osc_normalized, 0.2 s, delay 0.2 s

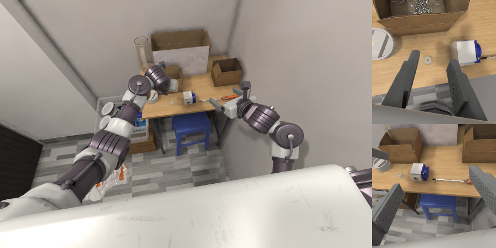R 524 -235 961, 85 21 -49, 27 -96 7, 104. L 676 -19 874, 51 -19 -84, -35 -94 0, 42. Camera 120 -12 1498, 48 -8 -87, -16 -99 0

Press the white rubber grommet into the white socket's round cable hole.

[0.001, -0.005, -0.111, 0.000, 0.000, 0.000, -1.00, 0.003, 0.002, -0.112, 0.000, 0.000, 0.000, 0.20]
